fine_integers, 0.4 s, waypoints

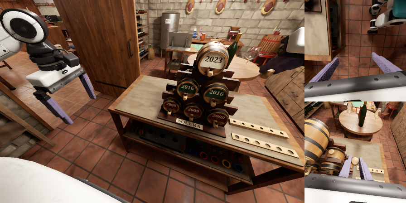R 624 -253 395, 70 -1 -71, -1 -100 0, 27. L 320 389 268, 0 0 -100, -98 -17 0, 128. Base. Head 20 42. Camera 148 29 555, 70 25 -67, 34 -94 0
62425,-25280,39488,29004,-103,11961,2726,32006,38936,26800,-24038,20180,-53,12800,0,0,0,3489,7340

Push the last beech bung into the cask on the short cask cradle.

64403,-19199,48551,28981,-111,12001,8,32006,38947,26827,-24043,20184,-67,12800,23,0,-2,3485,7339
